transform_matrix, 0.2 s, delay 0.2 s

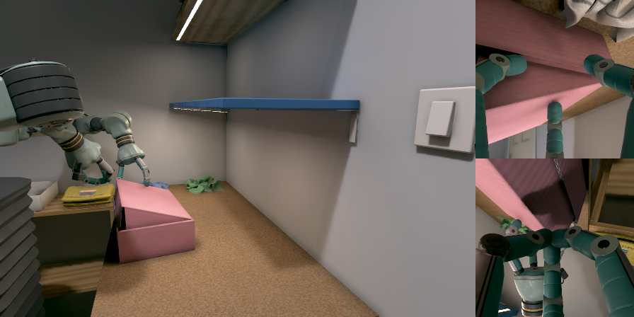R 398 147 172, 35 54 -77, -84 54 0, 0, tips 0 -10 143, 5 0 142, -6 0 143. L 488 274 112, 30 -30 -90, 45 88 -14, 64, tips 0 41 147, 34 -20 146, -34 -20 146. Base. Camera 584 -784 385, 23 96 -17, 97 -23 1
right matrix: -0.419 -0.838 0.349 0.398 -0.644 0.545 0.537 0.147 -0.640 0.000 -0.768 0.172; gripper: 0.000; thumb: 0.000 -0.010 0.143; index: 0.005 0.000 0.142; middle: -0.006 0.000 0.143
left matrix: -0.841 0.448 0.305 0.488 0.360 0.882 -0.303 0.274 -0.404 -0.145 -0.903 0.112; gripper: 0.064; thumb: 0.000 0.041 0.147; index: 0.034 -0.020 0.146; middle: -0.034 -0.020 0.146
base: 0.000 0.000 0.000

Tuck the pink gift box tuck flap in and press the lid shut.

right matrix: -0.420 -0.852 0.311 0.405 -0.688 0.523 0.503 0.140 -0.591 -0.003 -0.807 0.174; gripper: 0.004; thumb: 0.000 -0.013 0.145; index: 0.008 0.002 0.144; middle: -0.008 0.001 0.144
left matrix: -0.842 0.447 0.303 0.488 0.362 0.883 -0.298 0.274 -0.401 -0.141 -0.905 0.108; gripper: 0.067; thumb: 0.000 0.040 0.147; index: 0.041 -0.022 0.147; middle: -0.032 -0.019 0.146
